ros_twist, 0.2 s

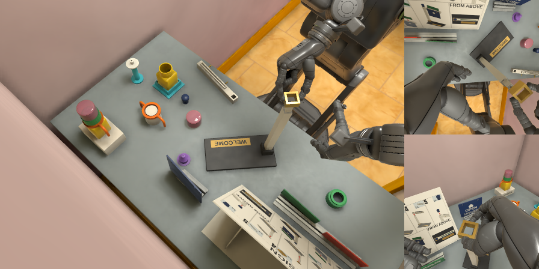R 428 111 1179, 42 50 -76, 78 -63 2, 17, tips 15 25 124, 14 70 125, 6 45 62, -10 43 56, -22 42 51. L 422 217 1165, -55 -70 -44, -45 -20 87, 96, tips 15 12 123, 21 -106 124, 4 -106 125, -13 -107 122, -28 -104 102. Base. Camera 868 266 1826, -28 -32 -90, -74 67 0

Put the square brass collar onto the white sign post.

right_twist: {linear: {x: -0.004, y: 0.000, z: -0.041}, angular: {x: 0.00, y: 0.00, z: 0.00}}
right_gripper: {position: 0.002}
right_thumb: {thumb_x: 0.000, thumb_y: 0.000, thumb_z: 0.000}
right_index: {index_x: 0.000, index_y: 0.000, index_z: 0.000}
right_middle: {middle_x: 0.000, middle_y: 0.000, middle_z: 0.000}
right_ring: {ring_x: 0.000, ring_y: 0.000, ring_z: 0.000}
right_little: {little_x: 0.000, little_y: 0.000, little_z: 0.000}
left_twist: {linear: {x: 0.000, y: 0.000, z: 0.000}, angular: {x: 0.00, y: 0.00, z: 0.00}}
left_gripper: {position: 0.096}
left_thumb: {thumb_x: 0.000, thumb_y: 0.000, thumb_z: 0.000}
left_index: {index_x: 0.000, index_y: 0.000, index_z: 0.000}
left_middle: {middle_x: 0.000, middle_y: 0.000, middle_z: 0.000}
left_ring: {ring_x: 0.000, ring_y: 0.000, ring_z: 0.000}
left_little: {little_x: 0.000, little_y: 0.000, little_z: 0.000}
cmd_vel: {linear: {x: 0.000, y: 0.000}, angular: {z: 0.00}}
